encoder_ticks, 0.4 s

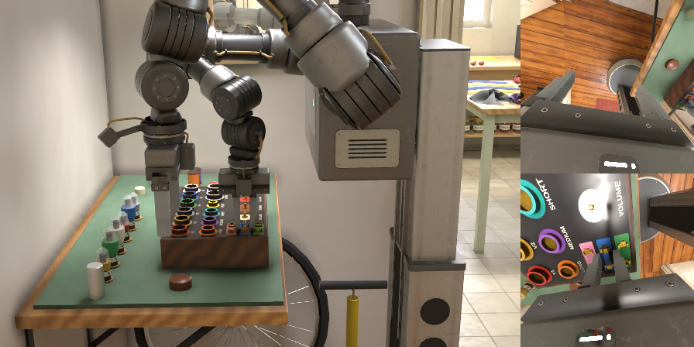R joints 97 -7 -115 137 -67 -13 -40, 275 -54 103, 0 0 -100, -100 1 0, 22. L joints 141 -14 137 134 37 18 162, 388 358 273, 0 0 -100, 0 -100 0, 110. Torso joints 803. Base. Camera 247 1381 644, 0 -96 -29, -100 1 -2
3156,1970,742,3605,1290,1896,1589,22,3649,1894,3603,3569,2464,2254,3893,110,803,0,0,2048

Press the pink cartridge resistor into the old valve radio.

3226,2081,780,3657,1292,1963,1534,33,3649,1892,3604,3568,2465,2255,3896,110,803,0,0,2048
